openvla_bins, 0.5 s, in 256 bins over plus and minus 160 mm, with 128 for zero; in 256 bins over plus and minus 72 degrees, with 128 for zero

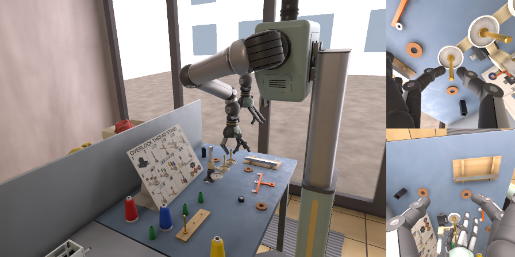R 305 -45 1468, 5 94 33, 85 13 -51, 69, tips 0 -44 145, 23 103 129, 0 43 147, -23 100 132. L 201 121 1332, 2 94 33, -97 9 -21, 18, tips 0 19 145, 23 -92 137, 0 -16 146, -23 -90 138. Base. Camera 701, -5 -94 -33

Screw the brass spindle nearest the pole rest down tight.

128 128 128 128 128 128 140 128 128 128 128 128 128 128 128 128 128 128 128 129 160 138 128 127 128 38 128 126 128 128 124 125 128 127 129 128 124 125 128 128 128
